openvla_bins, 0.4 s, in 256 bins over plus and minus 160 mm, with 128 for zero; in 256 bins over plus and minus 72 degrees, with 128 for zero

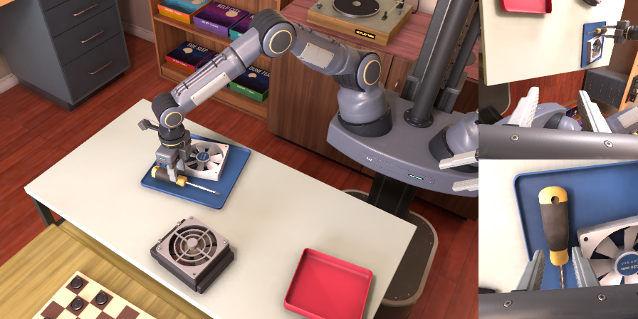R -173 35 1243, 0 70 72, 38 -67 65, 35. L 435 31 902, -63 21 75, -59 -76 -28, 50. Base. Camera 963, 0 -70 -72

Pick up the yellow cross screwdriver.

128 141 142 128 128 128 82 129 128 128 128 128 128 117 128 128 128
